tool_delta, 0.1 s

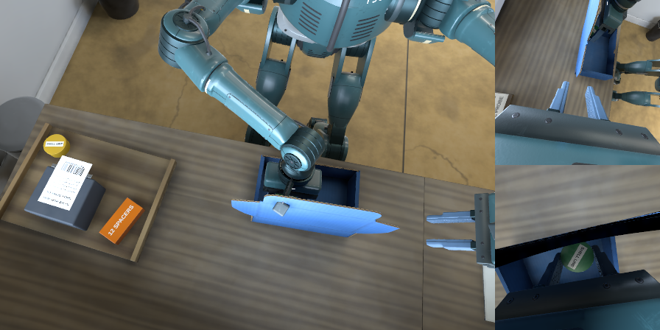R 102 751 199, -4 98 -20, -99 0 16, 54. L 351 605 108, -55 82 13, 18 -4 98, 32. Base. Camera 828, 2 93 36, 100 -2 0

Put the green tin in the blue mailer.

R496500537500500500490 L500500500 B500500500
